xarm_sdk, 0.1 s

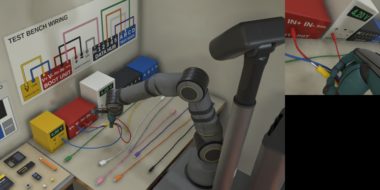R 469 68 73, -3 16 -99, 60 -79 -15, 0, tips 15 33 89, 16 44 91, 6 37 53. Base. Camera -226 787 995, 48 -64 -61, -79 -61 2
arm.set_servo_cartesian([469.1, 67.9, 73.4, -171.6, -4.0, 36.9])
arm.set_gripper_position(0)
arm.move_thumb(14.6, 33.0, 89.4)
arm.move_index(16.2, 44.3, 90.7)
arm.move_middle(5.8, 37.4, 53.3)
base.move(0.0, 0.0, 0.0)

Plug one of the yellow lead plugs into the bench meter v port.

arm.set_servo_cartesian([471.0, 29.3, 78.4, -169.7, -3.8, 14.8])
arm.move_thumb(17.4, 48.3, 79.4)
arm.move_index(19.4, 30.4, 80.3)
arm.move_middle(5.8, 37.0, 53.5)
